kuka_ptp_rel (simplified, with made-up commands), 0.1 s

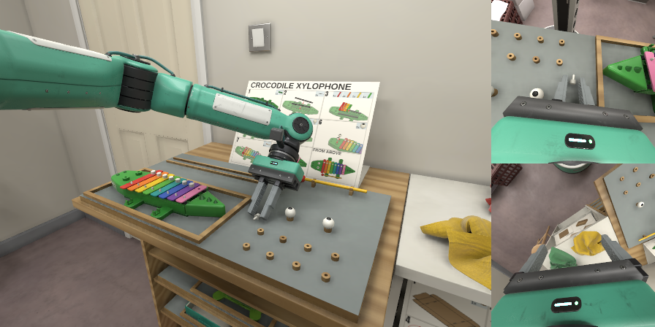R joints 102 37 -86 100 -79 99 -110, 577 -154 281, 0 0 -100, 10 100 0, 110. L joints 80 39 -102 74 122 -103 48, 535 257 31, -72 -16 -68, -22 97 0, 22. Torso joints 638. Base. Camera 197 -109 336, 60 72 -36, 76 -65 -4

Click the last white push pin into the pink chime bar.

L: GRIP(0.0)
